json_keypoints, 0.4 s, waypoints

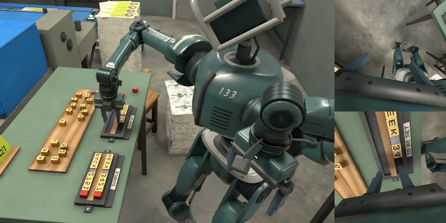R 319 -351 944, 1 -1 -100, -84 55 -1, 44. L 223 273 1193, 0 0 -100, 0 -100 0, 110. Base. Camera 549 459 1639, -41 -67 -62, -87 50 4
{"right": {"points": [318.5, -350.8, 1064.3, 346.0, -369.0, 944.5, 292.4, -333.8, 944.0]}, "left": {"points": [222.3, 273.1, 1312.6, 222.6, 208.0, 1192.6, 222.5, 338.0, 1192.5]}, "base": [0.0, 0.0, 0.000]}

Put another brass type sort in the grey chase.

{"right": {"points": [420.7, -324.4, 1065.6, 447.6, -342.9, 945.8, 394.3, -307.3, 945.4]}, "left": {"points": [223.0, 273.2, 1312.5, 223.2, 208.1, 1192.5, 223.0, 338.1, 1192.4]}, "base": [0.0, -0.2, 0.000]}
